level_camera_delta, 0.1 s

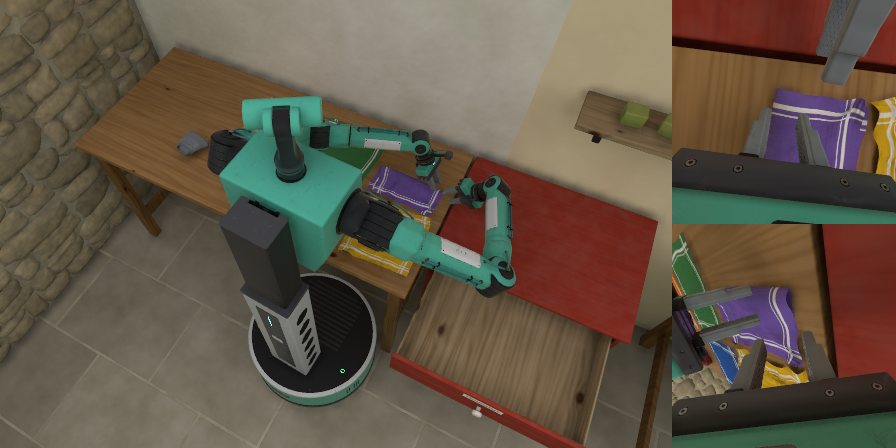R 370 1527 1041, -61 71 37, 60 71 -37, 40. L 326 1538 1109, 36 90 -23, -52 -1 -85, 28. Base. Camera 2385, -3 85 52, 100 4 0

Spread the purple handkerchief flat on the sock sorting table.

R500500500 L500505500500500500503
